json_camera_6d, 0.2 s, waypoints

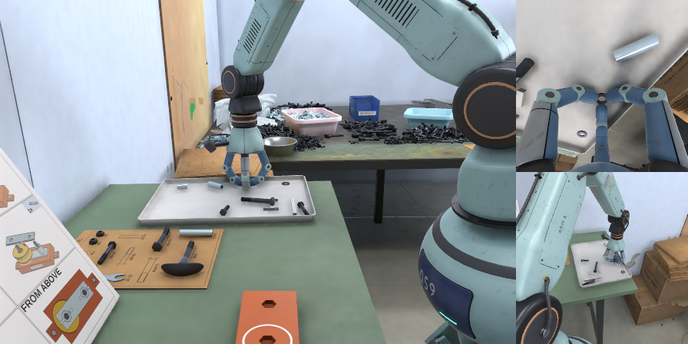R -27 36 1042, 3 95 30, 1 -30 95, 14, tips 0 -15 132, 13 7 132, -13 7 132. Base. Camera 351, -3 -95 -30
{"arm": {"position": [-0.027, 0.036, 1.042], "rotation": [-0.999, 0.026, 0.019, 0.010, -0.301, 0.954], "gripper": 0.014, "thumb": [0.000, -0.015, 0.132], "index": [0.013, 0.007, 0.132], "middle": [-0.013, 0.007, 0.132]}, "base": [0.000, 0.000, 0.000]}

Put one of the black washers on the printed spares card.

{"arm": {"position": [-0.027, 0.037, 1.042], "rotation": [-0.999, 0.026, 0.019, 0.011, -0.300, 0.954], "gripper": 0.000, "thumb": [0.000, -0.013, 0.130], "index": [0.009, 0.005, 0.130], "middle": [-0.009, 0.005, 0.129]}, "base": [0.000, 0.000, 0.000]}
